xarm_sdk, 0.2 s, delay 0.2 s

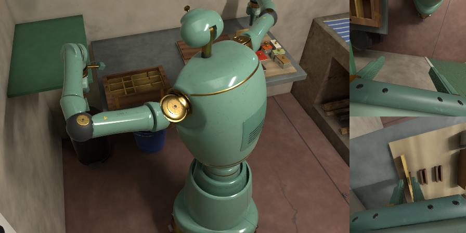R 328 -778 72, 0 0 -100, -80 61 0, 19. L 454 348 228, 0 0 -100, -76 65 0, 110. Base. Camera -445 867 1124, 45 -53 -72, -77 -63 -2
right.set_servo_cartesian([328.2, -777.9, 71.5, 179.8, -0.1, -127.3])
right.set_gripper_position(147)
left.set_servo_cartesian([454.4, 348.0, 228.5, 179.8, 0.0, -130.2])
left.set_gripper_position(850)
base.move(0.0, 0.0, 0.0)

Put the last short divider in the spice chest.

right.set_servo_cartesian([327.6, -777.8, 47.0, 180.3, -0.2, -127.3])
left.set_servo_cartesian([454.5, 348.2, 228.3, 179.8, 0.0, -130.2])
